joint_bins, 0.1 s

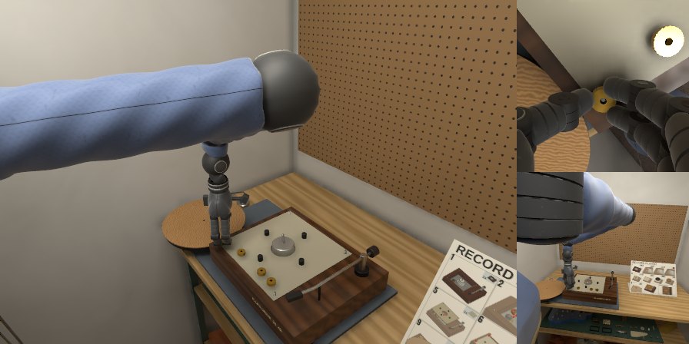R joints 94 38 -118 107 -64 -4 -58, 704 -205 115, 0 1 -100, -82 -58 -1, 10, tips 0 -20 176, 15 10 176, -15 15 178. Torso joints 897. Base. Camera 121 -862 796, 67 58 -47, 63 -77 -5

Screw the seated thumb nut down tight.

127 129 129 128 127 128 136 0 128 128 128 128 128 128 128 128 128 128 128 128 128
